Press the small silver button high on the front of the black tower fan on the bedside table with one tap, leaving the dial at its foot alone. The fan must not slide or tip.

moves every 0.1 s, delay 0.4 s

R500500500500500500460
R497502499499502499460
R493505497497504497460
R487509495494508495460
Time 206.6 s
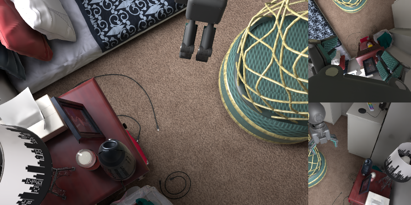C575 R520643324500600500482500402112e528540435

R482512494492512493460
R478516491490515491460
R475519489488517489460
R473520487486518488478
R473521485486518488500
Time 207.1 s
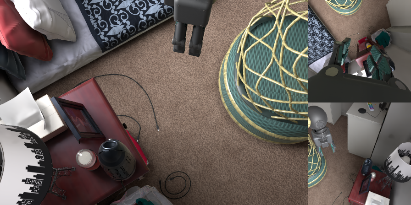C575 R514647322507599492470494405047e524547439

R473521484486518489500e487542514
R474521483486519489500
R475521483486519488500
R475521483486519488500
R475521482486519489500
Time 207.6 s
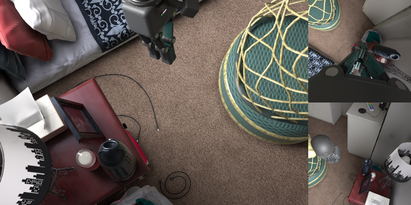C575 R500658315521591464438484423000e516570447

R476521481486519489500
R477521480486519489500
R477521480487519489500e498544502
R479519481488517489500
R483517483489515491500
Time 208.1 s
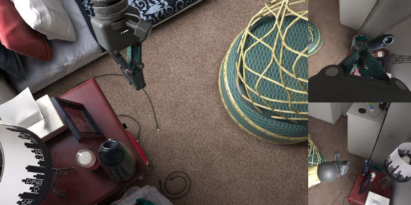C575 R486670305522573435412486454000e511596452

R486513487490512493500
R490509490493509495500e501520498
R494506493496506497500
R497503495497504499500
R499502498498502499500
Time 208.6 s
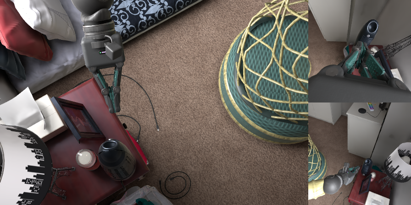C575 R475681296512554417401497484000e511618452

hold
hold
hold
hold
R501501494
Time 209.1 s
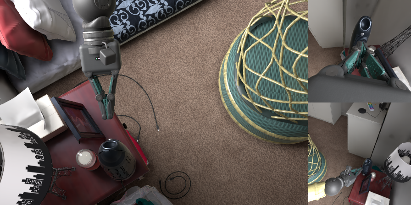C575 R473683294509550414400500490000e511622452

R503501487
R504501481
R503502480
R503503484
R502503489
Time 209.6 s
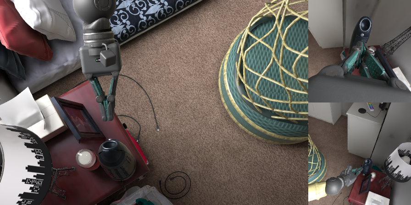C575 R474683291509550414400500490000e511623449

R500502493
R501502494
R501501496
hold
R500500501
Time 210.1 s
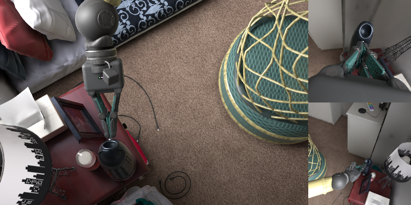C575 R475684283509550414400500490000e510624442

R500498505
R499494510
R498490516500500500540
R497485525500500500540e502487523
R497481533500500500540e504482532
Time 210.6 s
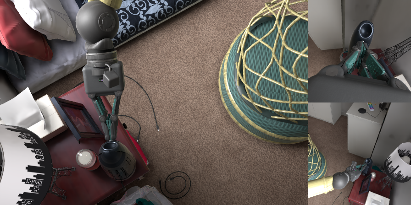C575 R475684284508550414400500490000e510624443

R497479535500500500540
R498481533500500500540
R498485525500499500540
R498489517500499500540
R499495508500500500530
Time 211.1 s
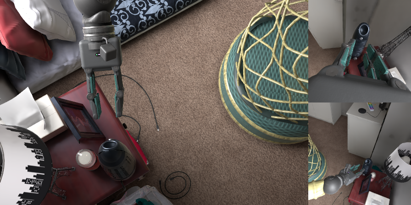C575 R474676298508550414400500491043e512616456

hold
hold
hold
hold
hold
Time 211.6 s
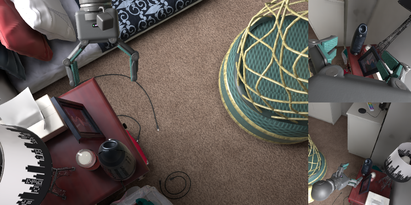C575 R473671306508550414400499491112e514614464

hold
hold
hold
hold
hold
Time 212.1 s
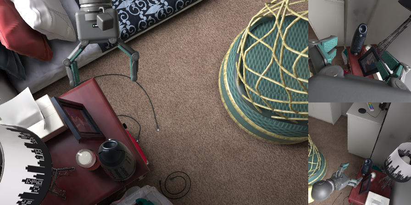C575 R473671306508550414400500491112e514614464

hold
hold
hold
hold
hold
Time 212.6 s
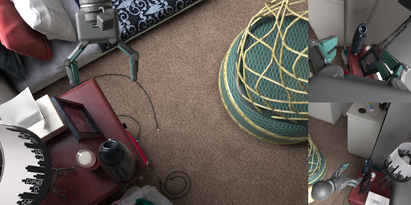C575 R473671306508550414400500491112e514614464

hold
hold
hold
hold
hold
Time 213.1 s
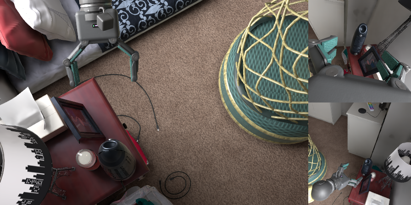C575 R473671306508550414400500491112e514614464

done
